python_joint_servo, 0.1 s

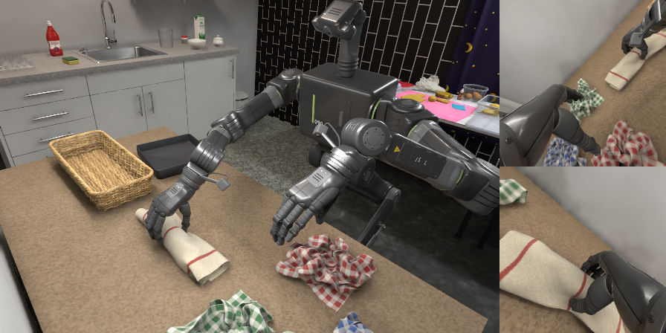R joints 78 3 -60 56 24 -69 48, 723 -15 29, 14 -1 -99, 99 -1 14, 53, tips 15 8 124, 21 76 125, 4 76 126, -13 75 122, -27 78 110. L joints 88 57 -59 101 69 -75 28, 578 276 171, 8 -2 -100, -97 23 -8, 96, tips 15 12 123, 21 -101 126, 4 -106 125, -12 -107 122, -28 -105 102. Torso joints 195. Base. Camera 1006 583 603, -59 -64 -50, -75 66 4
right.servo_j([1.366, 0.060, -1.046, 0.980, 0.426, -1.197, 0.833])
right.gripper.move(0.053)
right.move_thumb(0.015, 0.008, 0.124)
right.move_index(0.021, 0.076, 0.125)
right.move_middle(0.004, 0.076, 0.126)
right.move_ring(-0.013, 0.075, 0.122)
right.move_little(-0.027, 0.078, 0.110)
left.servo_j([1.537, 1.001, -1.038, 1.770, 1.204, -1.314, 0.481])
left.gripper.move(0.096)
left.move_thumb(0.015, 0.012, 0.123)
left.move_index(0.021, -0.101, 0.126)
left.move_middle(0.004, -0.106, 0.125)
left.move_ring(-0.012, -0.107, 0.122)
left.move_little(-0.028, -0.105, 0.102)
torso.move(0.195)
base.move(0.000, 0.000, 0.000)

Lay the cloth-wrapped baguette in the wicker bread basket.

right.servo_j([1.365, 0.060, -1.047, 0.981, 0.424, -1.196, 0.835])
right.gripper.move(0.038)
right.move_thumb(0.015, 0.010, 0.124)
right.move_index(0.021, 0.072, 0.125)
right.move_middle(0.004, 0.071, 0.125)
right.move_ring(-0.013, 0.070, 0.122)
right.move_little(-0.027, 0.076, 0.109)
left.move_thumb(0.015, 0.013, 0.123)
left.move_index(0.021, -0.106, 0.124)
left.move_middle(0.004, -0.106, 0.126)
